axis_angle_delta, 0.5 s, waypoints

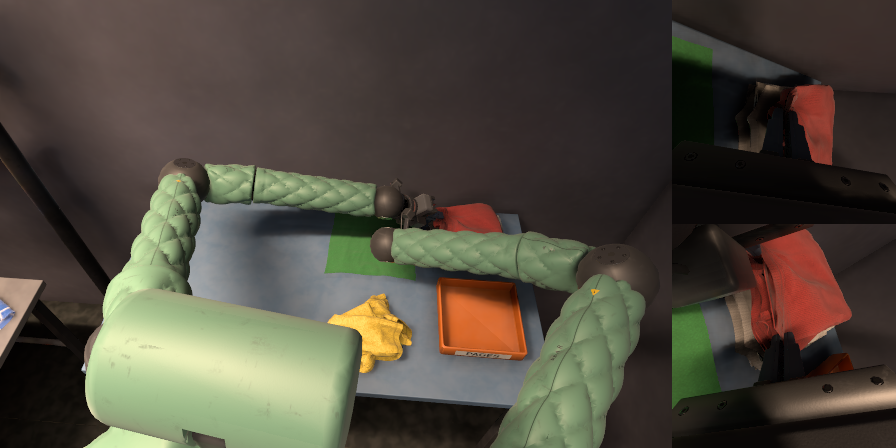R 803 63 60, 71 -42 -56, 20 -64 74, 3. L 902 123 61, 66 -47 -59, 22 -62 75, 5. Base. Camera 24 -142 1097, 52 37 -77, 57 -82 -1

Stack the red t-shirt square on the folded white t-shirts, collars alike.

right position: 0.1 -0.4 0.8; rotation: 0.76 -0.65 0.00 0.3; gripper: 2.6
left position: 0.1 -0.4 0.8; rotation: -0.65 0.74 0.17 0.2; gripper: 2.6
base: 0.0 0.0 0.0
